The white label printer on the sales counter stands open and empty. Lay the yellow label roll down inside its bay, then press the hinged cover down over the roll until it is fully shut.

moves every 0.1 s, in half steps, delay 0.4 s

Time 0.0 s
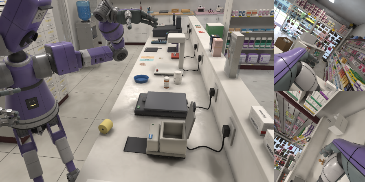C528 R405575378591515539535522409096t515488623i521606624m504606625r487607622e300616371 L504534458541533415409512461096t515512623i521394624m504394625r487393622e470583532

hold
Lm500502500
Li498500500m500519499r500511501
Li496500500m500544485r500542494
Li495500500m502556462r502564467
Lm502543456r503553448
Li498500500m502519467r503526454
Lr501503475
Lm500501494r500500491
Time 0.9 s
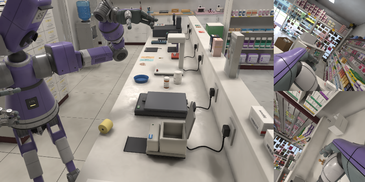C528 R405575378591515539535521409096t515488623i521606624m504606625r487607622e300616371 L504534458541533415409512461081t515512623i518394624m504437611r488435615e470583532

Lm500500496r500499496
L500502498
L499510494506502499500
L501524488514508500500
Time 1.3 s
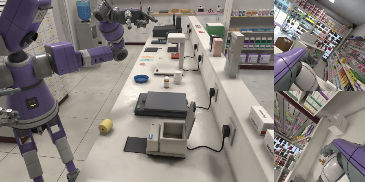C528 R405575378591515539535522409096t515488623i521606624m504606625r487607622e300616371 L504534458541533415409512461072t515512623i516395624m506456578r490460568e470583532

L500538480524514499500
L497556472534518500500
L495570468542524499500
L490584465550532499500
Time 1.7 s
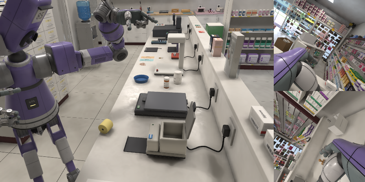C528 R405575378591515539535522409096t515488623i521606624m504606625r487607622e300616371 L504536457540535415408513462072t515512623i516395624m506456575r490460566e470583532

L486598465556540498500
L478610466560546498500
L473616471560552498500
L465622474560560496500e494524505
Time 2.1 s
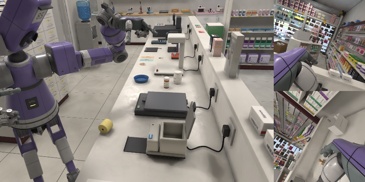C528 R405575378591515539535522409096t515488623i521606624m504606625r487607622e300616371 L503549451528556422404521480072t515512623i516395624m506456575r490460566e470585532

L458622482556568496500e491522507
L451624489554574496500e491528507
L447614498546576497500e490528505
L442616502542580497500e490530505
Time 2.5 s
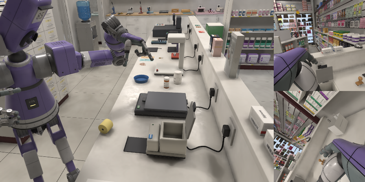C528 R405575378591515539535522409096t515488623i521606624m504606625r487607622e300616371 L497573446507584447405523523072t515512623i516395624m506456575r490460566e470590532

L443602508532580499500e489526507
L441596510526580499500e487526511
L441582512516576500500e487522509
L443574514510572503500e487522509
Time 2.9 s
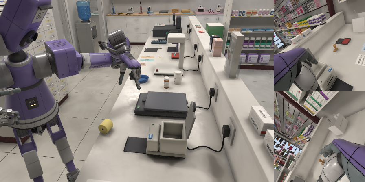C528 R405575378591515539535522409096t515488623i521606624m504606625r487607622e300616371 L486598445491598481432507573072t515512623i516395624m506456575r490460566e468596533

L445568516505570506500e485522512
L451556515498562504500e485518512
L455548515494552505500e485516510
L459538512494544505500e489512507
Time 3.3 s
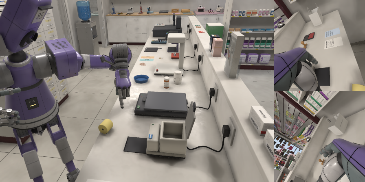C528 R405575378591515539535522409096t515488623i521606624m504606625r487607622e300616371 L472620449488599506487493599072t515512623i516395624m506456575r490460566e465602535

L467528510492536505500e490508505
L475522507492528505500
L482516504494520503500
L490510503498512502500
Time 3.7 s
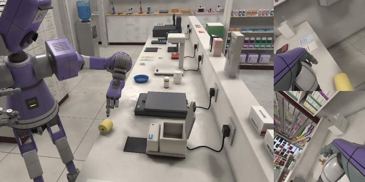C528 R405575378591515539535522409096t515488623i521606624m504606625r487607622e300616371 L464629451488599508523495597072t515512623i516395624m506456575r490460566e463605537

hold
L500500500500500500500
hold
hold
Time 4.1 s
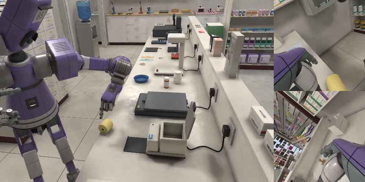C528 R405575378591515539535522409096t515488623i521606624m504606625r487607622e300616371 L459633453487599506542500591072t515512623i516395624m506456575r490460566e461607538

L496514500t500495501i499504501
L494532499t500490501i499510501
L490552499t500492501i500511501
L488562499t500494500
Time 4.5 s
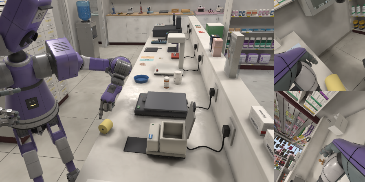C528 R405575378591515539535522409096t515488623i521606624m504606625r487607622e300616371 L459633453487599506542500591072t515512623i516395624m506456575r490460566e461607538

L490562501t500494500i500504500e483514510
L492554501t500494501i500505501m500500499
L494544503t500498500i500503500
L496534502t500495500i500505500
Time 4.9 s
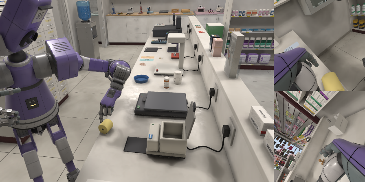C528 R405575378591515539535522409096t515488623i521606624m504606625r487607622e300616371 L457641453487599506542500591057t515503624i515405625m506456575r490460566e459610539

L498518500t500497500
Lt500496500i500505500
L500502500t500496500i500505500
Li500505500
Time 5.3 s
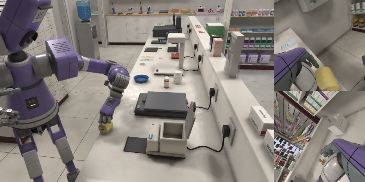C528 R405575378591515539535522409096t515488623i521606624m504606625r487607622e300616371 L455652453487599506542500591049t515498625i515411625m506456574r490460566e455613541

Lt500496500i500505500
Lt500496500i500505500
Li500505500
Lt500496500i500505500
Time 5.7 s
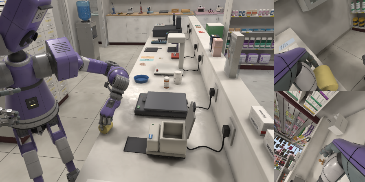C528 R405575378591515539535522409096t515488623i521606624m504606625r487607622e300616371 L455653453487599506542500591041t515493625i515417625m506456574r490460566e455613541

Lt500497500
Lt500489499i501511499m500500498r500500498
Lt501482498i502518497m500500497r500500497
Lt501480497i502520496m500500497
L500498500t501478497i502522496m500500497r500500497
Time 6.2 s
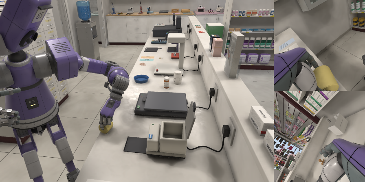C528 R405575378591515539535522409096t515488623i521606624m504606625r487607622e300616371 L455653453487599506542500591036t515490625i515421625m506456574r490460566e455613541

L500484500m500500497r500500497
L502466498500498498500m500500497
L506444497499498494500m500500497r500500497
L510426495497498492500
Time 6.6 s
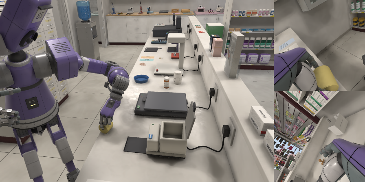C528 R405575378591515539535522409096t515488623i521606624m504606625r487607622e300616371 L455653453487599506542500591034t515488624i515422625m506456571r490460563e455613541

L521410490497496490500m500500497r500499497
L534406482497494486500
L550414475498492484500t502478497m501500497r500499498
L565426469496492482500
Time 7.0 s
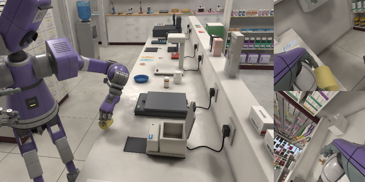C528 R405575378591514539535521409096t515488623i521606624m504606625r487607622e300616371 L456645453489599506541499591034t515489624i515422625m506456567r490459560e456612541

L577446464496492480500m500499498r499499499
L586460459494492479500
L592478456494492479500
L594492456494492481500
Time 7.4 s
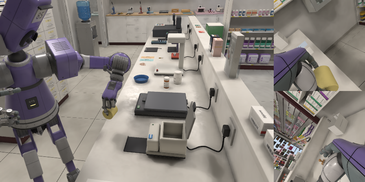C528 R405575378591514539535521409096t515488623i521606624m504606625r487607622e300616371 L464627448499600503537497593034t515489624i515422625m506456564r490458557e463603537

L596500455494492481500
L594504456492492481500e516422464
L596504455492492479500e514434458
L596506453492492479500e515442448
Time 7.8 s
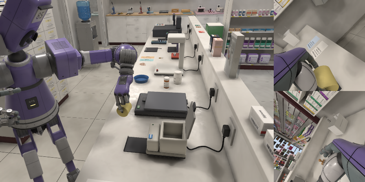C528 R405575378591515539535522409096t515488623i521606624m504606625r487607622e300616371 L486620438515599500530496595035t515489624i515422625m506455563r489458556e471583531

L596504453492492479500e514452444
L594506456492492481500
L586506459492494483500
L573506466492494485500
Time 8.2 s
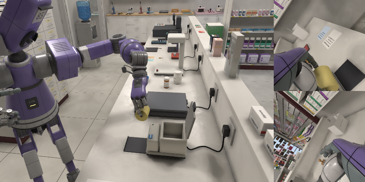C528 R405575378591515539535522409096t515488623i521606624m504606625r487607622e300616371 L503620430526596497525496597035t515489624i515422625m506455563r489458556e473570525

L554506476495496487500
L536504484497498490500
L517502492
L508500497
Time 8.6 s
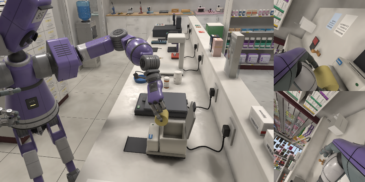C528 R405575378591515539535522409096t515488623i521606624m504606625r487607622e300616371 L522621421538592494520499598035t516489624i515422625m506455563r489458556e476562512

hold
hold
L508512497
L516526496
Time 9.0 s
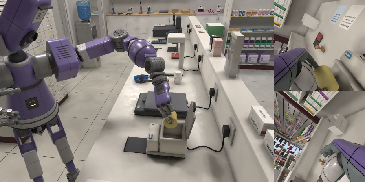C528 R405575378591515539535522409096t515488623i521606624m504606625r487607622e300616371 L529621418543590493518499598035t516489624i515422625m506455563r489458556e478561507

L517544494
L514554497
L508558497
L502556500
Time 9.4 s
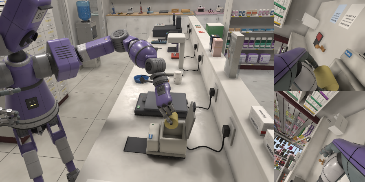C528 R405575378591515539535522409096t515488623i521606624m504606625r487607622e300616371 L530623418543590493518500598035t516489624i515422625m506455563r489458556e478562505

L500558500
L500552500
L500538500498498500500
L498528500t500483498i501516497
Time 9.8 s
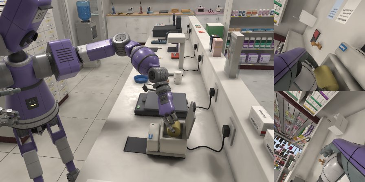C528 R405575378591515539535522409096t515488623i521606624m504606625r487607622e300616371 L532633417543590493518499598035t516489624i515422625m506455563r489458556e479566502

L498518502t500494500i500505500
L500508500t500501500i500499500
Lt500501500
Lt500502500i500499500
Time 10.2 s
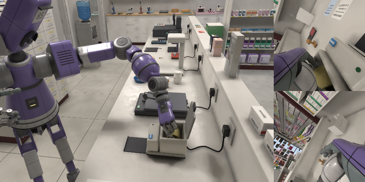C528 R405575378591515539535522409096t515488623i521606624m504606625r487607622e300616371 L532643417543590492517500599035t516489624i515422625m506455563r489458556e480570500

Lt500502500i500498500
Lt500504500i500494500m500501502r500501501
Lt500504500i501493500m500501506r500501505
Li500492499m500502507
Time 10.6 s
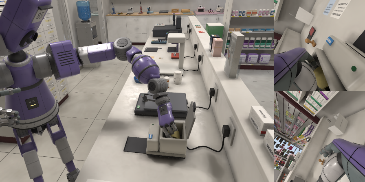C528 R405575378591515539535521409096t515488623i521606624m504606625r487607622e300616371 L532645417543590492517500599038t516491625i515421626m506455563r489458556e481571500

L500494500t499506499i500491499m500501507r501501506
L500478498i500491499m500500505r501501505
L500456498t499509499i500490499m500499504
L500430498500500498500t498511499i500490499r500500503
